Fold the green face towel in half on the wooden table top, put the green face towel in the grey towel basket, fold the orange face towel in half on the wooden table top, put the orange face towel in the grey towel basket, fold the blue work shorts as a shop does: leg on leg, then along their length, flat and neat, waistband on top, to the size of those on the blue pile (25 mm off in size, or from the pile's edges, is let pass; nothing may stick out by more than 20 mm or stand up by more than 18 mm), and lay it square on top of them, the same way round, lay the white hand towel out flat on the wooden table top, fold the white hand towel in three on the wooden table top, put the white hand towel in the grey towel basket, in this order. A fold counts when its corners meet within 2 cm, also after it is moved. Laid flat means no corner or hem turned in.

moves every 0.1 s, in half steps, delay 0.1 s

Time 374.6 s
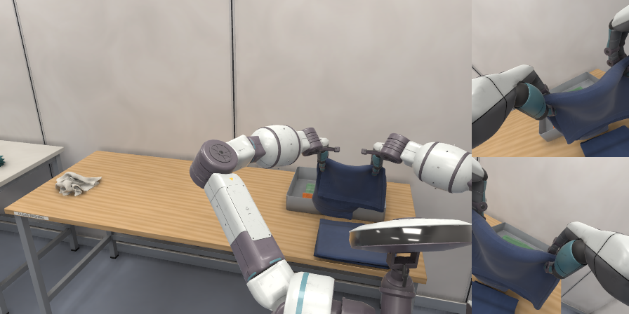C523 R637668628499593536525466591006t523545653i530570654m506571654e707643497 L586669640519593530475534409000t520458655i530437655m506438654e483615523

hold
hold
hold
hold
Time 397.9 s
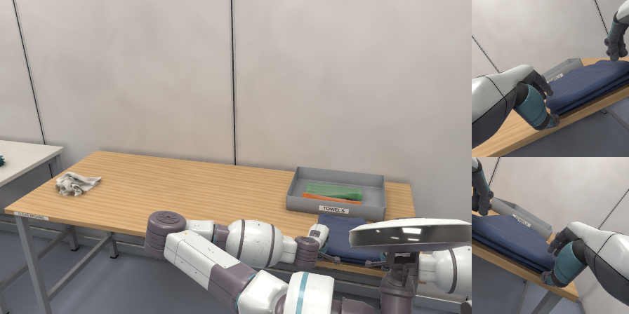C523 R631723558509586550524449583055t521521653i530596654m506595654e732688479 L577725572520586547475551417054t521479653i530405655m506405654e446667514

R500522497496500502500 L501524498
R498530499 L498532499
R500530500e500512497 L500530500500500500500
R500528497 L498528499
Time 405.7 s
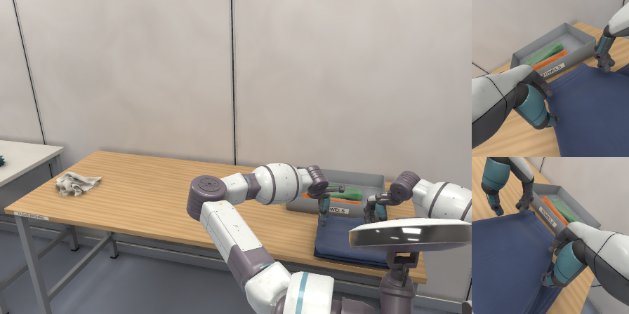C523 R635718604496600495480504598060t521518653i530598655m506598654e719676494 L587719617508600495476497403049t521475653i530407655m506405654e476650535

R493502544t500503500i500498500 L511504540t500501500i500501500m500502500
R491504546t500501500i500499500 L509504539t500498500i500502500m500501500
R493504544t500503500i500498500 L509504539t500502500i500498500m500501500
R494508538t500499500i500499500m500499500 L508508533i500499500
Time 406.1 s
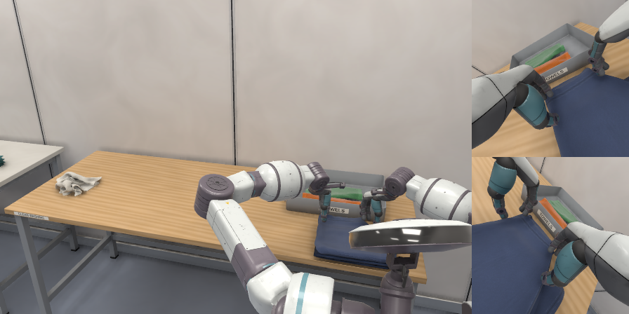C523 R633718613496600495479504598057t521520653i530596655m506597654e713676499 L589719626507600495476497403046t521475653i529409655m506407654e482650539

R496510529t500499500 L508510526
R497514520t500499500 L503514520
R496522512i500501500 L502522511
R498532506 L501532506
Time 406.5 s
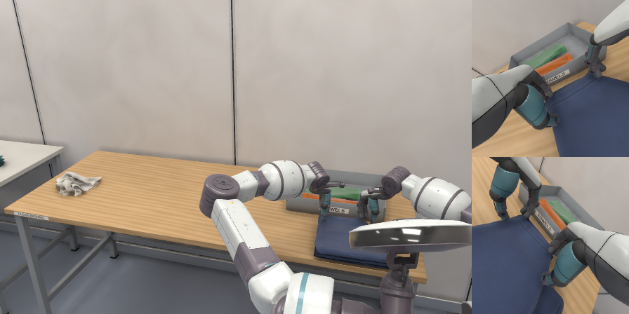C523 R632721619496600495479504598056t521520653i530596655m506597654e708677503 L590722631507600495476497403047t521476653i530408654m506408654e486651541

R500536503e501512498 L502534504
R502532501 L502532501
R500522500 L500524500
R498518499e501508498 L498518499e499514502
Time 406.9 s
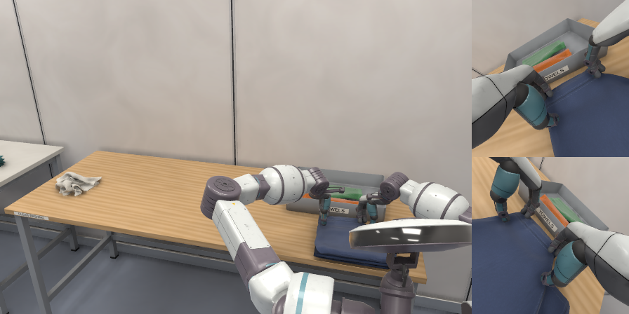C523 R632727619496600495479504598057t522519653i530596655m506596654e708680503 L590728631508600495476497403047t521476653i530408654m506408654e487653542

hold
Ri500499500m500500501
Rt500501500 Lt500500501m499500501
R500514500
Li501499500
R500502500 L499500502t499501500i501499501
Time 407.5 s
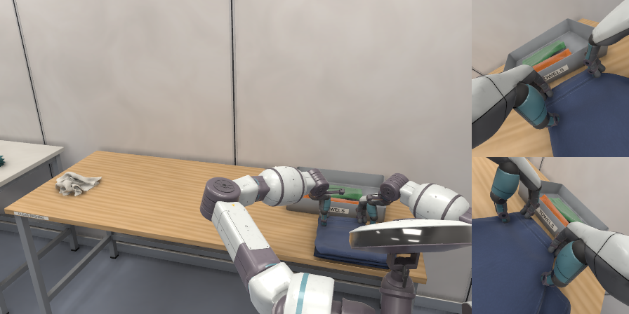C523 R632727619496600496479503598057t521519653i530596654m506596655e708680503 L590729631508600496476498403046t522475653i529409654m506408654e486655542

R500486500 L499484502
R500466500i501499500 L500464500
R500448497500500500500t499501500m500499500 L500448497
R501450488509504501500t500501500 L497448490508500499500
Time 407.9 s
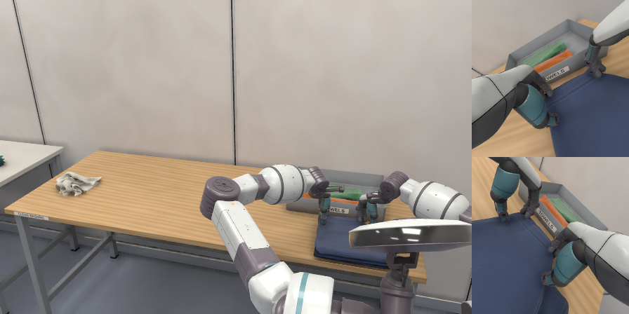C523 R632724619496600495479504598056t522520653i530596654m506596655e708679503 L590726631508600495476497403048t521476654i530408655m505408655e486653542

R505464479519510501500 L493464482517500497500m501500500
R510478465524512500500i499500500e549492459 L487476471522500497500
R513480455524512500500e557494450 L480482463525502496500e444504469
R515482442523514502500e560502445 L475482452525502496500e435516467
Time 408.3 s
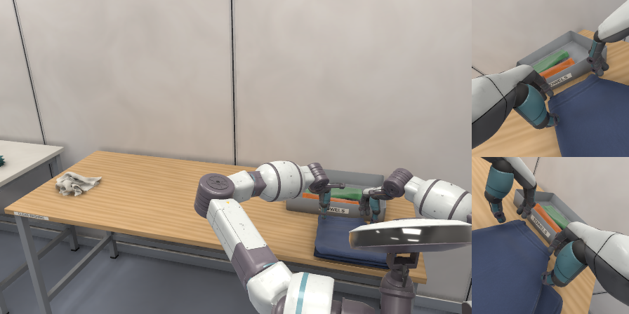C523 R633716616495600507484493598055t521521653i530596654m506596655e714676498 L589717628509599505476507403048t521476654i530408655m506408655e480649538

R518488431523514502500i500499500e561512440 L471486444525502496500e434518464
R519490427524512500500e558516438 L470488443525502496500m500499500e438518460
R520492425524512500500t500501500m500499500e555520439 L469492440524502495500e435522460
R519494427524512500500i500499500e548524441 L468496439522500497500e438528460
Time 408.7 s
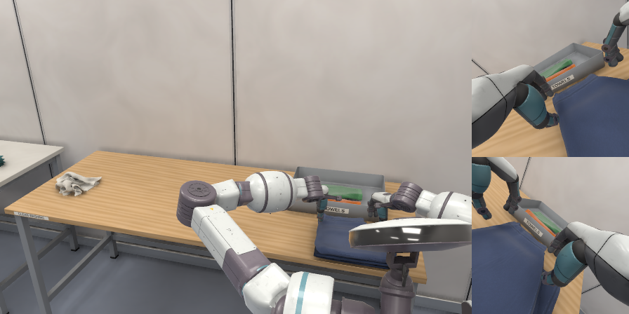C523 R637713603496597525494475597054t521521653i530595654m506595655e727678486 L583713618512596524475526407048t521476653i530408655m506408655e467652530

R516496427523512502500e540526445 L468498442522500497500
R514500431524512500500e534528450 L469502445524502495500
R510504435524512498500t500501500m500499500e528528458 L469504448524502495500
R508506439524510495500e522530464 L471506449524504495500
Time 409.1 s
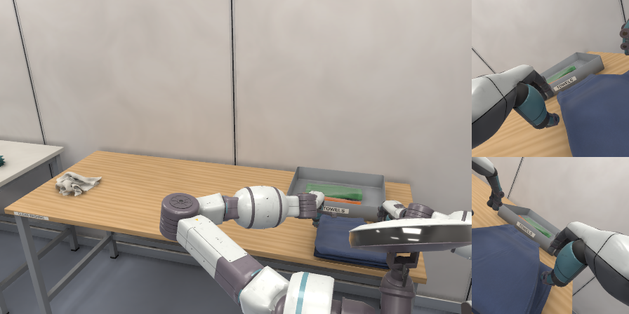C523 R640711589498590543503457590053t521521653i530594654m506595655e736683474 L577712607515590540476543413048t521476653i530408655m506407655e454659521

R508508439524510495500e518532466 L471506449525504493500
R509508437524510495500e514532468 L469508448525504493500
R506508435525510493500i500499500e515534469 L467508446525504493500
R506510435525510493500e510536473 L467510446525504493500
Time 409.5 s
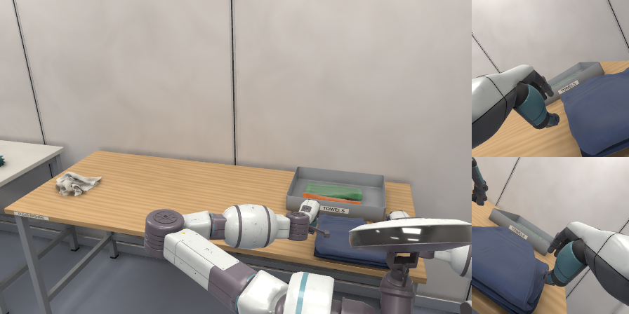C523 R642712576503581559508441581052t521522653i530594654m506594655e741690466 L571713596521581555476559423049t521476653i530408655m506407655e444667512

R504512436525512493500e510540475 L466512445525502493500
R504514441524510495500e505536479 L468514449524502495500
R503514448521510495500 L473516456521504495500
R502514460515508496500 L480514466515502496500
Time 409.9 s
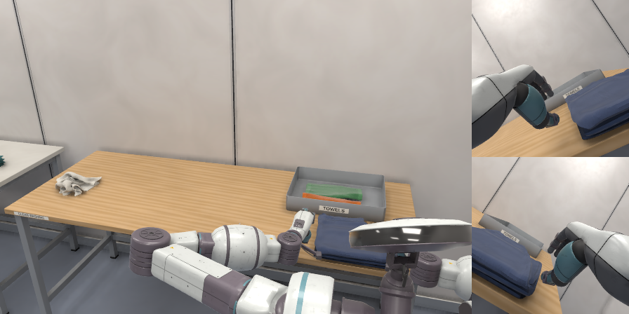C523 R644712563510568572510427568051t521522653i530593654m506594655e743697460 L565714585525568568477573435049t521476653i530408655m506407655e435675500

R501510471510506497500 L485510477510502497500
R501508486505504496500 L492506487506502499500
R501504496 L495504496503500500500
hold
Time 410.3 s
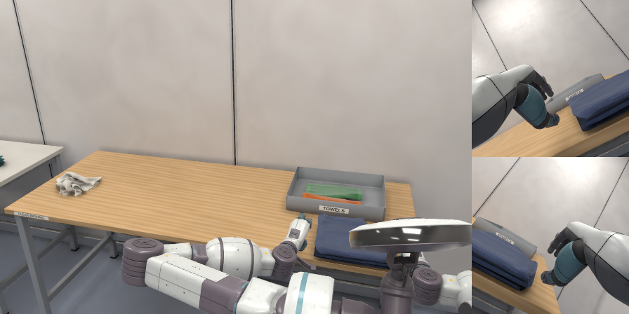C523 R644714556514562577512422561051t521522653i530593654m506594655e743702458 L562715580528562573478579442049t521476653i530408655m506407655e431678494

hold
hold
L500500500
R498500506499500502500t500499500i500502500m500501500
R494498518493500502500
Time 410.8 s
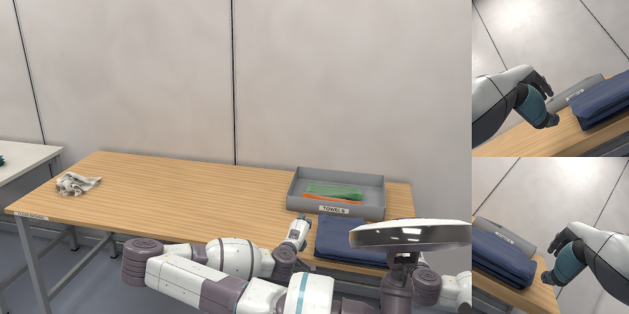C523 R644714556515562577511421560051t521522653i530593654m506594655e743703459 L562715580528561574478579443049t521476653i530408655m506407655e431678494

R492496534488500503500t500498500i500503500m500503500e489482529
R487492552482500504500t500495500i500504500m500505500e483472544
R484490563478500503500t500498500i500502500m500502500e474470553
R482488566476500505500t500495500i500504500m500504500e474470553
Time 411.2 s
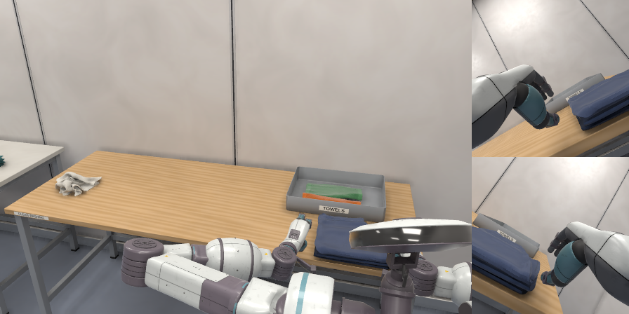C523 R642714563514568572513426566056t521520653i530596654m506597655e740700464 L562715580528561574478579443049t521476653i530408655m506407655e431678495

R483490564476500505500t500498500i500501500m500501500e473472550
R484490565476500505500t500495500i500505500m500505500e471474550
R483492564476500505500t500499500i500501500m500501500e468474551
R483490564476502505500t500496500i500504500m500504500e465474551
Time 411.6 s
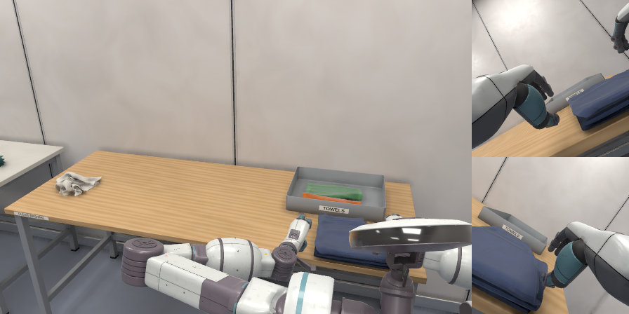C523 R639712574512578561515438577062t521517653i530599654m506599655e734694475 L562715580528561574478579443049t521476653i530408655m506407655e431678495

R484490563478502503500t500499500i500501500m500501500e465476548
R485492561478500503500t500495500i500505500m500505500e464476546
R485496561476500505500t500498500i500502500m500501500e467478542
R485494561476500505500t500495500i500504500m500504500e460478545
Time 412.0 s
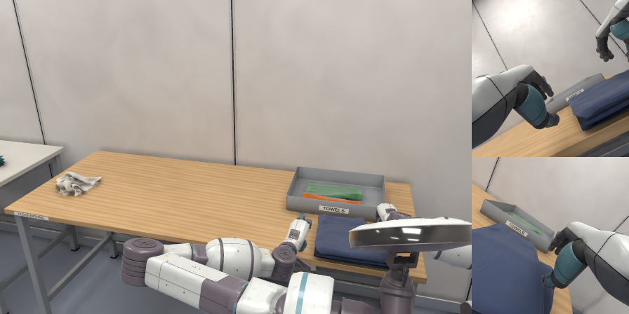C523 R635711588510589545518454587069t521513653i530603654m506603655e727689485 L562716580528561574478579443049t521476653i530408655m506407655e431678495

R482494561476500505500t500498500i500501500m500501500e457480545
R481494563475500507500t500495500i500504500m500505500e454480546
R481496563472500507500t500498500i500502500m500502500e446480550
R482496566474500506500t500495500i500505500m500505500e441480551
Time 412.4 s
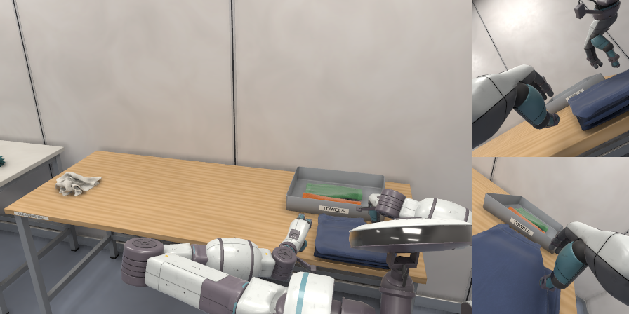C523 R631710601506596527520472594077t521509653i530606655m506606655e718684495 L562715580528561574478579443049t521476653i530408655m506407655e431678495

R480496567474500506500t500498500i500502500m500502500e435480552
R480498565474500506500t500495500i500505500m500505500e436482547
R482498561474500506500t500498500i500502500m500502500e431482546
R488496558474500506500t501495500i500505500m500505500e427484546
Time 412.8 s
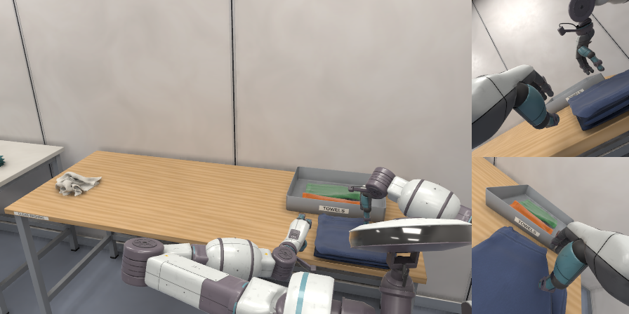C523 R627710613502600507520493598085t521505653i530610655m505610655e704680506 L562716580528561574478579443049t521476653i530408655m506407655e431678495

R489496552475500507500t501498500i500502500m500502500e431482541
R495502541476500505500t500495500i500505500m500505500
R498510530482500504500t500493500i500507500m500507500
R502524521t500490500i500509500m500510500
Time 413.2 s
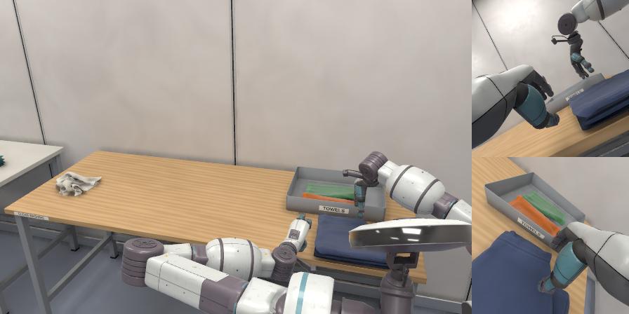C523 R624710623497599487520513597093t522501653i530614655m505615655e690676514 L562716580528561574478579443049t521476653i530408655m506407655e431678495

R503538512t500489499i500511500m500511500
R502538507i500508499m500509499
R499528504500500500500t500496499
R499514502
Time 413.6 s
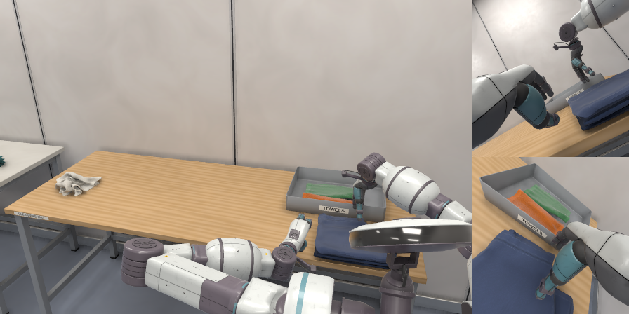C523 R625716626496599483520517596118t521489653i530627654m505627655e686679516 L562715580528561574478579443049t521476653i530408655m506407655e431678495

R500504500
hold
hold
hold
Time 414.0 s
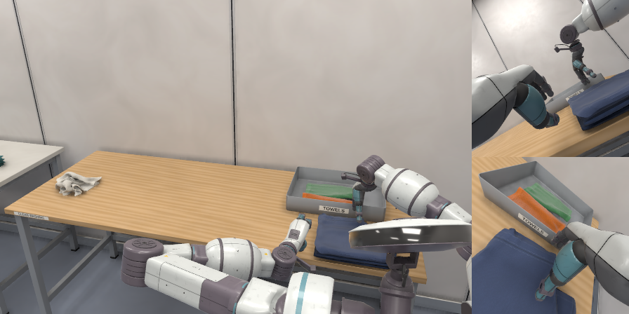C523 R624718626496598483520518596119t521488652i530629654m505629654e686680516 L562715580528561574478579443049t521476653i530408655m506407655e431678495

hold
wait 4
R498504499501502498500
R498508499
R496514499503502500500
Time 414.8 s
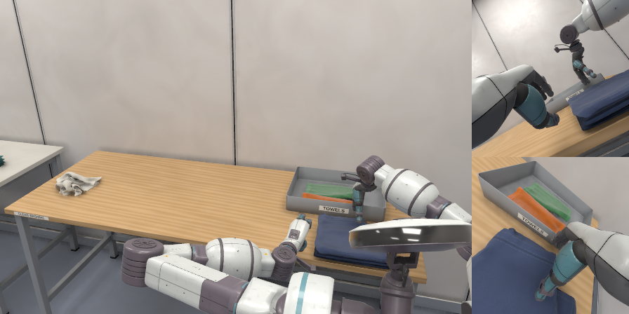C523 R624718626497599483521517596119t521487652i530629654m505629654e686680516 L562715580528561574478579443049t521476653i530408655m506407655e431678495

R496518499506504499500
R495520496506504499500
R497520498504504501500e508506496
R498520499503502500500
